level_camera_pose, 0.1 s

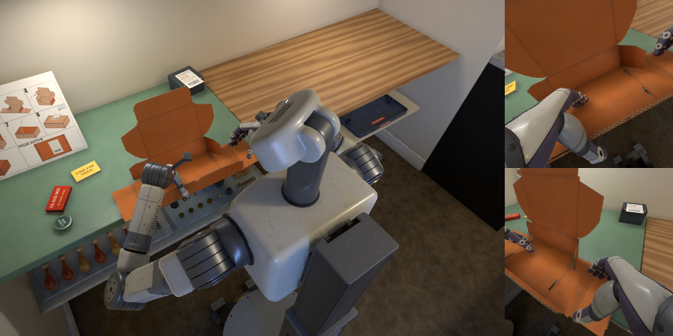R -19 973 898, -35 82 -45, -70 9 71, 82, tips 15 -2 125, 21 96 125, 4 95 125, -13 96 122, -27 96 106. L -219 991 735, 36 93 4, 48 -15 -87, 96, tips 16 9 122, 21 -105 124, 4 -106 125, -12 -107 121, -28 -103 103. Base. Camera 1873, 2 77 64, 100 -3 0
R495743474465582455430509571082t500500500i500500500m500500500r500500500l500500500 L445748434536593504548485413096t500500500i500500500m500500500r500500500l500500500 B500500500

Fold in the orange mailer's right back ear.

R498745471457581461441508580083t500501500m500499500r500501499 L446750433539592501547481414096t499499501i501499500r496510503l500499499
